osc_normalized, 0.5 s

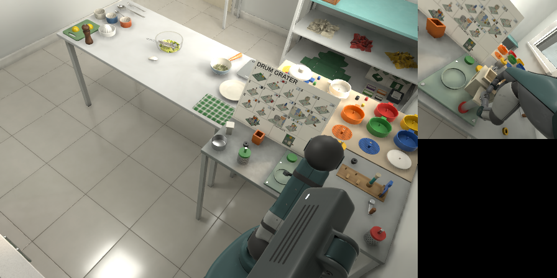R 150 -438 981, 1 0 -100, 16 -99 0, 9, tips 18 30 107, 18 63 108, 7 45 63. Base. Camera -20 417 2150, 41 -47 -78, -69 -72 7

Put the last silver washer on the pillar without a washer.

[0.000, 0.001, -0.016, -0.096, -0.012, -0.002, 1.00, 0.000, 0.000, 0.000, 0.000, 0.000, 0.000, 0.000, 0.000, 0.000, 0.000, 0.000, 0.000]
